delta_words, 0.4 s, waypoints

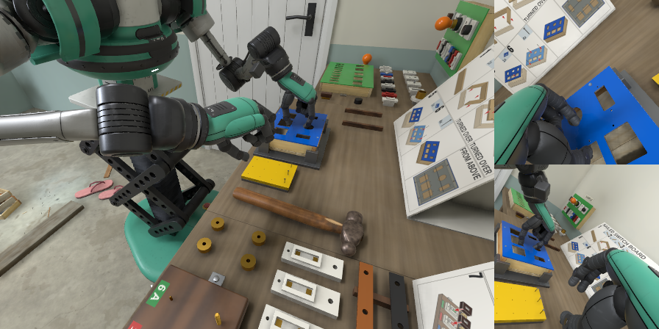R 7 234 351, 39 87 31, 69 -50 52, 34, tips 15 23 124, 24 71 126, 6 71 125, -10 41 66, -21 39 59. L 135 321 583, 3 100 5, -93 1 38, 18, tips 15 -24 124, 15 -68 125, 6 -45 63, -10 -43 56, -22 -42 51. Base. Camera 1185, -1 62 78, 100 2 0

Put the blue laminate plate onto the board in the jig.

R right 0t500499500m500500499l500500500 L right 0 open 8t500506500i500493500m500501504r500502504l500501503 B500500500
